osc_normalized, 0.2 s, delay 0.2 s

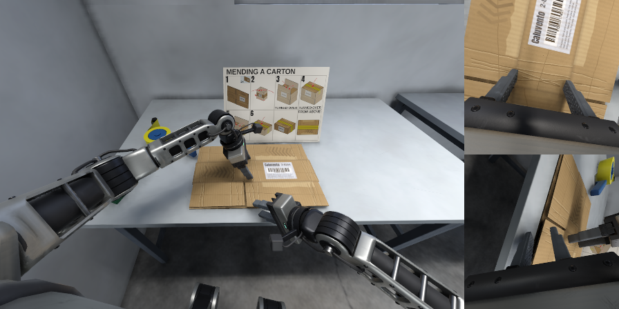R 354 -28 31, 44 62 -65, 37 53 76, 30. L 508 26 35, 8 -41 -91, -98 -19 0, 80. Base. Head 10 46. Camera 120 14 489, 69 12 -72, 18 -98 0

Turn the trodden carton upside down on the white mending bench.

[0.037, 0.008, 0.002, 0.000, 0.000, 0.000, 0.45, 0.002, 0.003, -0.008, 0.000, 0.000, 0.000, -0.45, 0.000, 0.000, 0.000, 0.000, 0.000]
